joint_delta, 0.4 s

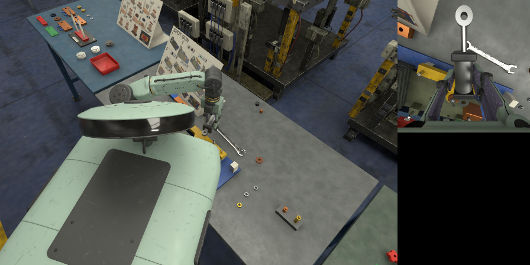R joints -54 105 66 124 -116 -100 114, 575 -76 112, 0 -1 -100, -18 -98 1, 37. Torso joints 613. Base. Camera -181 -233 1005, 59 17 -79, 28 -96 0

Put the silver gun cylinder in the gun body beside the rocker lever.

R295491426565442467823489 T498 B500500500
